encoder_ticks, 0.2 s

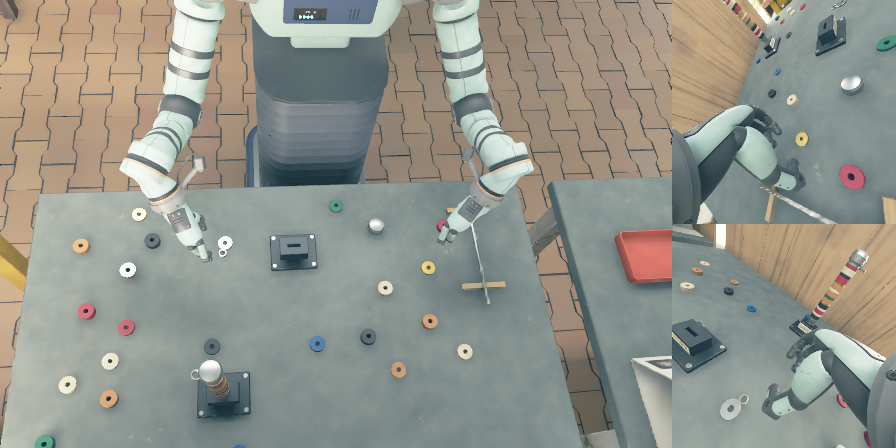R joints 32 18 17 106 79 -119 42, 528 -259 112, -7 33 -94, 98 19 -1, 28, tips 13 11 91, 13 67 91, 5 37 62. L joints 35 22 7 103 86 -125 16, 520 239 100, -5 6 -100, -71 70 8, 26, tips 13 -13 91, 13 -66 92, 5 -37 63. Torso joints 213. Base. Camera 981 -148 1142, -42 13 -90, 9 99 10
2408,2249,2244,3250,2944,692,2530,28,13,11,91,13,67,91,5,37,62,2446,2297,2125,3221,3021,625,2234,26,13,-13,91,13,-66,92,5,-37,63,213,0,0,2048

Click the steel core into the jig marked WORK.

2408,2248,2244,3250,2943,693,2530,28,13,11,91,13,67,91,5,36,62,2502,2379,1996,3121,3158,691,2056,26,13,-13,91,13,-66,92,5,-37,62,213,0,0,2048
